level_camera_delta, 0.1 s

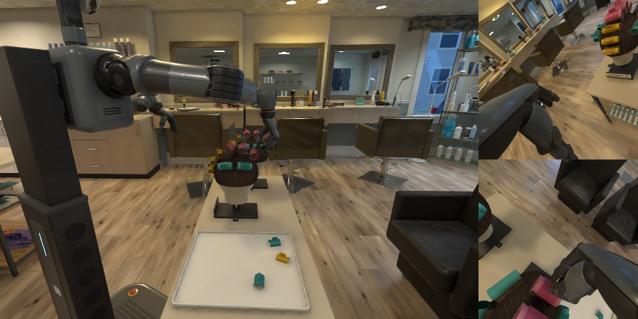R 90 254 969, -56 83 3, 83 56 -2, 1, tips 17 35 124, 24 53 125, 6 53 124, -14 43 56. L -394 236 1266, 0 100 0, -51 0 -86, 96, tips 17 13 122, 29 -106 123, 6 -107 125, -18 -107 121. Base. Camera 568, 0 30 95, 100 1 0

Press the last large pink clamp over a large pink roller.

R526484491504494498502t500499500i500502500m500502500r500500500 L500500500 B500500500
